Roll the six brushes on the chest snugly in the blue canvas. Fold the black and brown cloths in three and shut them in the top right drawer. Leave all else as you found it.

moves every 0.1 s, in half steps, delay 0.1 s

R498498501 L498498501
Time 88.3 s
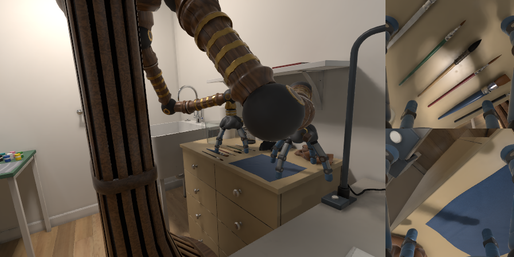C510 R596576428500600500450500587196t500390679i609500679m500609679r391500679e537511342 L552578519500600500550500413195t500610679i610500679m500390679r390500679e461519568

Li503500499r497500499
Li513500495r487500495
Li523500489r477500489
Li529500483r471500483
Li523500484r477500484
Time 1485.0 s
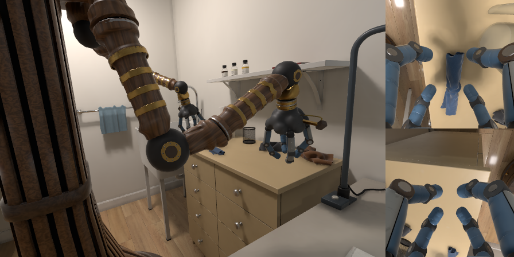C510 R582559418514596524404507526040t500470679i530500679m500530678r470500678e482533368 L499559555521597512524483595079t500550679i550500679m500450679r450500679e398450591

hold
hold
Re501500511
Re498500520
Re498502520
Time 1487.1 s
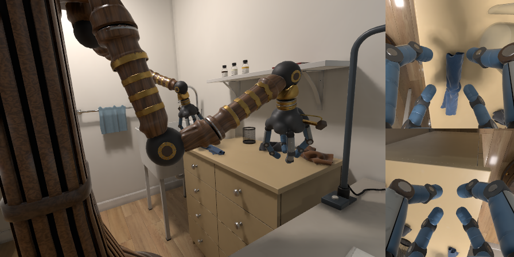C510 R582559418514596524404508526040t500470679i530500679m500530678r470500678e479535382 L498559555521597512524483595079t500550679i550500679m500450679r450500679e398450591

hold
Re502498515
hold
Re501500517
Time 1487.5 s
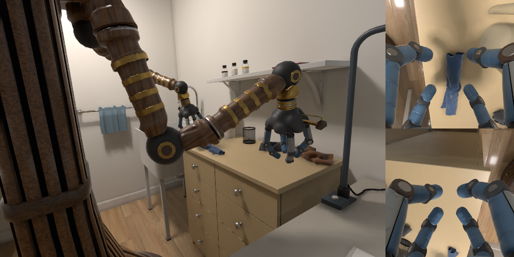C510 R582559418514596524404507526040t500470679i530500679m500530678r470500678e478534384 L498559555521597512524483595079t500550679i550500679m500450679r450500679e398450591

hold
Re501498517
hold
Re501498517
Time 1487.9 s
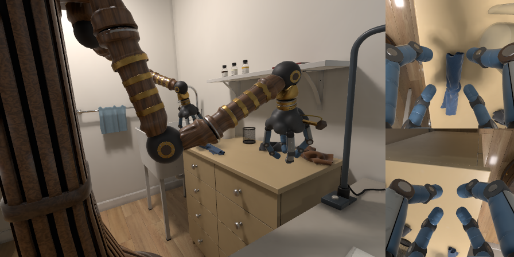C510 R582559418514596524404508526040t500470679i530500679m500530678r470500678e478534387 L498559555521597512524483595079t500550679i550500679m500450679r450500679e398450591

hold
Re501498519
L499498498
Re500496521
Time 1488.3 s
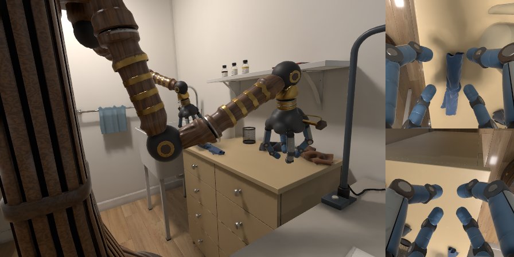C510 R582559418514596524404508526040t500470679i530500679m500530678r470500678e477534390 L498559555521597512524483595079t500550679i550500679m500450679r450500679e398450591

hold
Re502498521
Re501498523
Re501496525
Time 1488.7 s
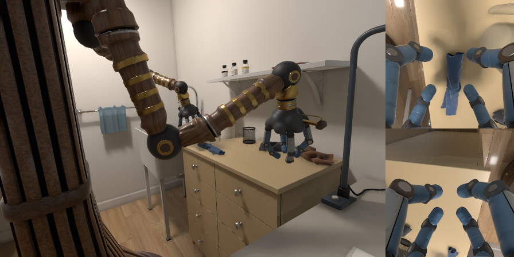C510 R582559418514596524404508526040t500470679i530500679m500530678r470500678e477534394 L498559555521597512524483595079t500550679i550500679m500450679r450500679e398450591

R495498496501500498500t500494500i506500500m500506500r494500500
R485500495501500496500t500490500i510500500m500510500r490500500
R473502492502500492500
R465502492503498488500
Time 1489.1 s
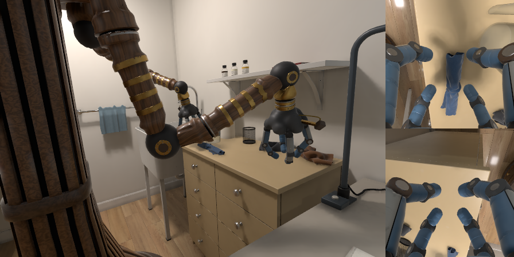C510 R579559418517595525404511526056t500462679i538500679m500538678r462500678e472535392 L498559555521597512524483595079t500550679i550500679m500450679r450500679e398450591

R457504491506498487500
R450506492506498485500
R444510492508498481500
R442512493508498479500
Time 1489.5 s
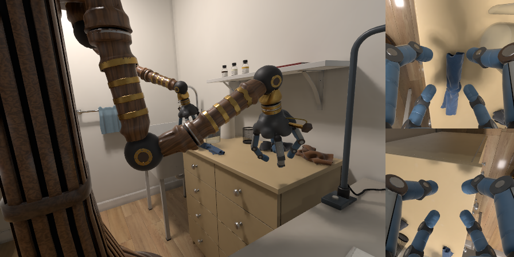C510 R569560417528592528406521525060t500460679i540500679m500540678r460500678e457538373 L498559555521597512524483595079t500550679i550500679m500450679r450500679e398450591

R441516495510498480500
R442518500511498478500
R444520500511498478500
R446524505513496477500
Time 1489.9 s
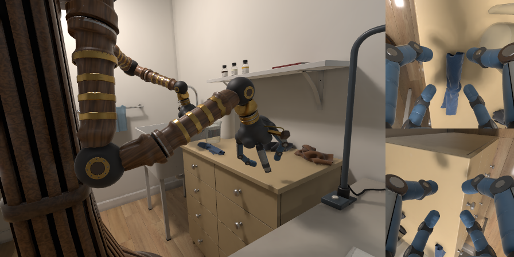C510 R557564417542584534410534525060t500460679i540500679m500540678r460500678e437534349 L498559555521597512524483595079t500550679i550500679m500450679r450500679e399450591

R450528508514496475500
R449534510516498475500
R450538513517498478500
R452546513517498478500
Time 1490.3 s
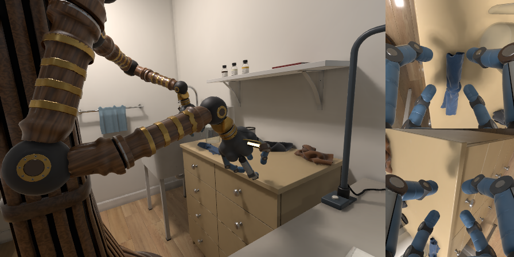C510 R546570420555572543416547528060t500460679i540500679m500540678r460500678e420525333 L498559555521597512524483595079t500550679i550500679m500450679r450500679e399450591

R454550516516498475500
R456554516516500475500
R459558519517500476500
R463560520516498475500
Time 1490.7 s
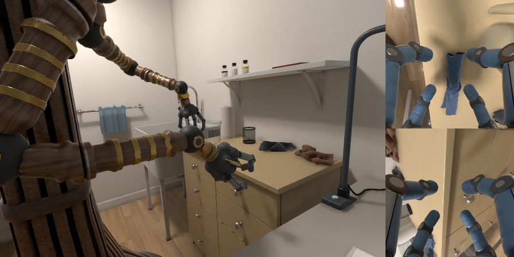C510 R537581424566556550425557534060t500460679i540500679m500540678r460500678e409518329 L498559555521597512524483595079t500550679i550500679m500450679r450500679e399450591

R465560521516498475500
R470558525515498477500
R476558526515498477500
R481556528514498479500
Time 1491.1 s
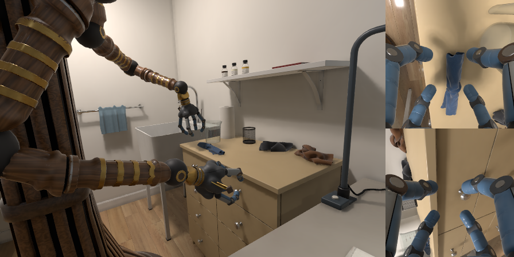C510 R532592429573540556434565539060t500460679i540500679m500540678r460500678e406519334 L498559555521597512524483595079t500550679i550500679m500450679r450500679e399450591

R488554526516498482500
R494548527513498483500e538528528
R498544527510498486500e540526528
R500538521510498488500
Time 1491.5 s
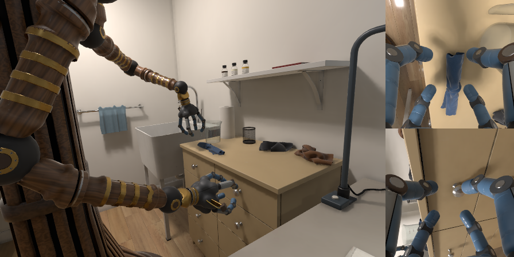C510 R530602436576524560443569545060t500460679i540500679m500540678r460500678e412525341 L498559555521597512524483595079t500550679i550500679m500450679r450500679e399450591

R501532517509498490500
R502524515506500493500
R503516511504500495500
R501510504
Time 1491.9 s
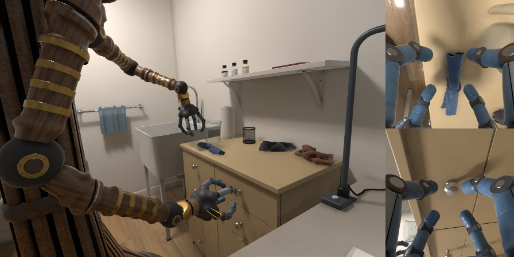C510 R530609440577514562448570549060t500460679i540500679m500540678r460500678e418529346 L498559555521597512524483595079t500550679i550500679m500450679r450500679e399450591

hold
hold
hold
hold
hold
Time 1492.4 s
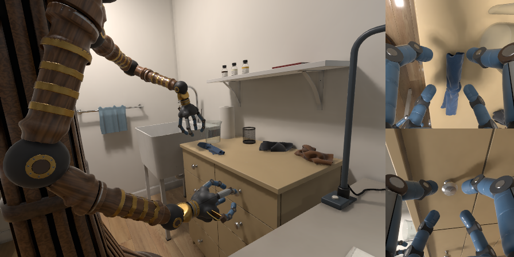C510 R530609440577514562448570549060t500460679i540500679m500540678r460500678e418529346 L498559555521597512524483595079t500550679i550500679m500450679r450500679e399450591

R501502496
hold
hold
R502498499
R509500505t500504500i495500500m500496500r504500500
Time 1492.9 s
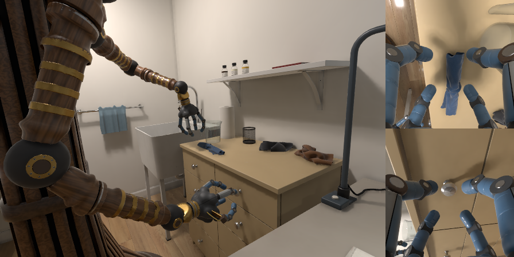C510 R531610440577514562448570549060t500460679i540500679m500540678r460500678e419529346 L498559555521597512524483595079t500550679i550500679m500450679r450500679e399450591

R514502510
R518502511t500504500i495500500
R519502512t500500501i499500500m499500500r500499500
R519502512t500504499i494500498m500494498r506500498
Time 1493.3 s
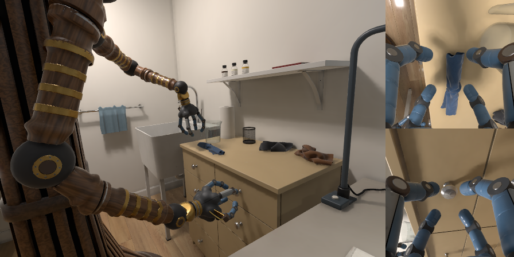C510 R534610443577514562448570549052t500465679i535500679m500536678r464500678e422530349 L498559555521597512524483595079t500550679i550500679m500450679r450500679e399450591

R518502511t500502500i499500500m500499500r501500500
R517502513t500504499i495500499m500496499r504500499
R518502511t500508496i488500495m500489496r511500496
R518502511t500501500i499500500m500500501r500500501
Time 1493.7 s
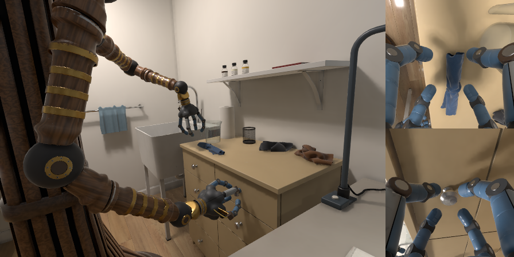C510 R538611446577514562448570549046t500468678i531500678m500533677r467500677e425532352 L498559555521597512524483595079t500550679i550500679m500450679r450500679e399450591

R518502511t500497502i505500502
R510500507r494500503
Rt500497501
hold
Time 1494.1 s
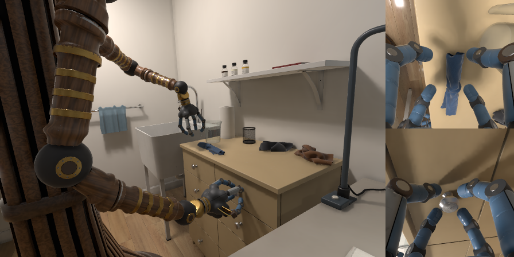C510 R541611448577514562448570549047t500466679i533500679m500533679r466500679e426533354 L498559555521597512524483595079t500550679i550500679m500450679r450500679e399450591

hold
R501500498t500505500i495500500m500496500r505500500
R502500499
R504500501t500505500i495500500m500495500r505500500
Rt500505500i495500500m500495500r505500500
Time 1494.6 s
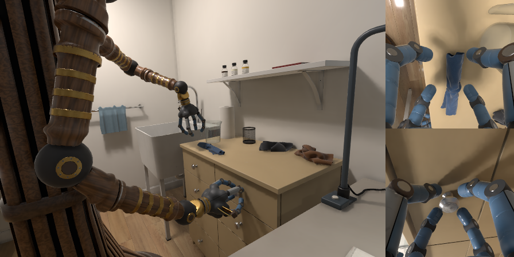C510 R541611448577514562448570549040t500471679i530500679m500530679r470500679e427533354 L498559555521597512524483595079t500550679i550500679m500450679r450500679e399450591

Rt500505500i495500500m500495500r505500500
Rt500505500i495500500m500495500r505500500
Rt500505500i494500500m500495500r501500500
Rt500501500i494500500m500500499
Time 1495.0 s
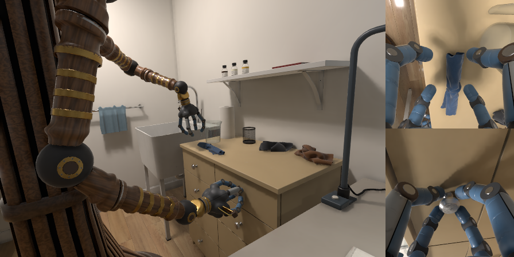C510 R541611448577514562448570549030t500476680i524500680m500526680r473500680e427533354 L498559555521597512524483595079t500550679i550500679m500450679r450500679e399450591

Rt500504498i495500497m500495497r507500497
Rt500509495i488500493m500486493r516500493
Rt500512493i484500490m500482491r520500490
hold
Rt500512494i482500490m500481491r520500490
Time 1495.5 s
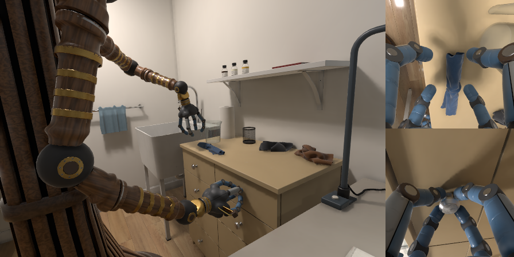C510 R542612449577514562448570549026t500478678i522500678m500524678r475500679e427533354 L498559555521597512524483595079t500550679i550500679m500450679r450500679e399450591

Rt500514493i480501489m500479489r522500488
Rt500515492i478501487m500477488r525500487
hold
Rt500517491i475501485m500475486r527500485
R495498494t500518489i473501483m500473484r529500482
R490498493
R484500489t500518489
R481500486
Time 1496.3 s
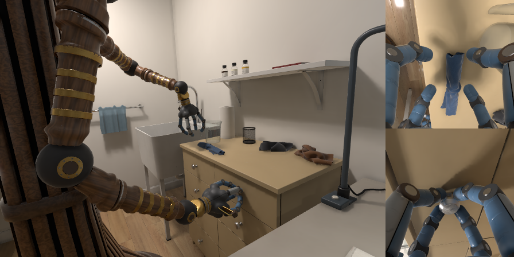C510 R541611448577514562448570549026t500478678i522500678m500524678r476500679e427533354 L499559555521597512524483595079t500550679i550500679m500450679r450500679e399450591

R475500484
R472500481
R469500478
R469498478
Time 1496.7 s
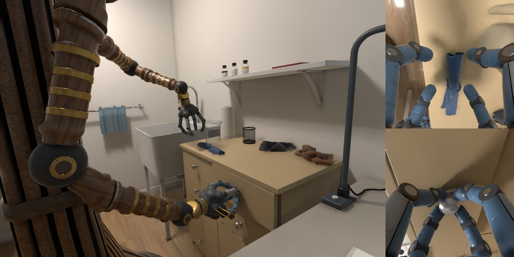C510 R536612446577514562448570548026t500479678i522500678m500524678r476500679e423532352 L498559555521597512524483595079t500550679i550500679m500450679r450500679e399450591

R468500480e484492483
R469500478
R467500478
R467500478
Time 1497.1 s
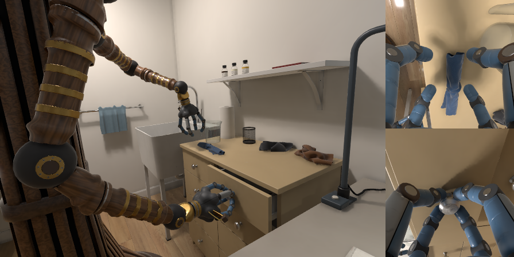C510 R529612442577514562448570548026t500479678i522500678m500524678r476500679e420530348 L498559555521597512524483595079t500550679i550500679m500450679r450500679e399450591

R467500478
R467500478
R466500475
R466500475
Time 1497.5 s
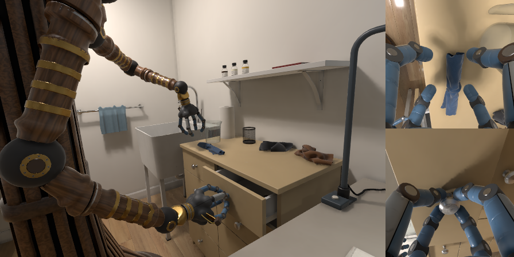C510 R523612439577514562448570548026t500479678i522500678m500524678r476500679e415527345 L498559555521597512524483595079t500550679i550500679m500450679r450500679e399450591

R466500475
R467498476
R467500476
R467500476t500517490i473502483m499472484r529500483
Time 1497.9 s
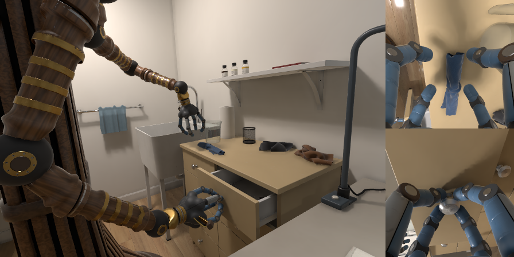C510 R516612434577514562448570548026t500479678i522500678m500524678r475500679e411525343 L498559555521597512524483595079t500550679i550500679m500450679r450500679e399450591

R467500476
R467500476
R466500475e486488485
R467500476
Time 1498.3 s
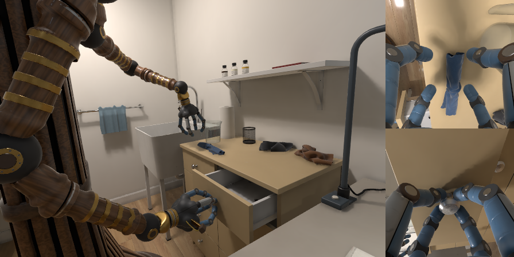C510 R509612431577514562448570548026t500479678i522500678m500524678r475500679e407522340 L498559555521597512524483595079t500550679i550500679m500450679r450500679e399450591

R467500476
R467500476
R466500475
R467500476
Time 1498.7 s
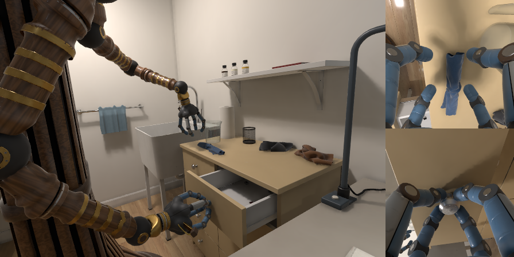C510 R503612427577514562448570548026t500479678i522500678m500524678r475500679e404520338 L498559555521597512524483595079t500550679i550500679m500450679r450500679e399450591

R469500476
R473500478
R475500478
R477500481
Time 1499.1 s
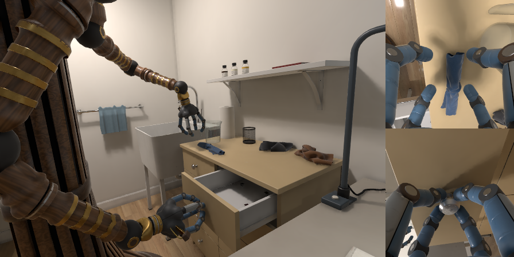C510 R498611424577514562448570548026t500479678i522500678m500524678r475500679e401518336 L498559555521597512524483595079t500550679i550500679m500450679r450500679e399450591

R480500482
R484500483
R486500485
R489500486
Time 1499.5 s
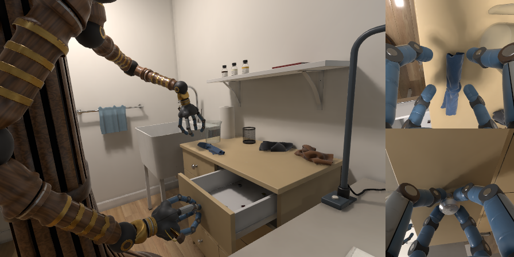C510 R495612422577514562448570548026t500479678i522500678m500524678r475500679e399516335 L498559555521597512524483595079t500550679i550500679m500450679r450500679e399450591

R493500490
R496500491
hold
hold
R495500490t499515491i475502485m500474485r527500484
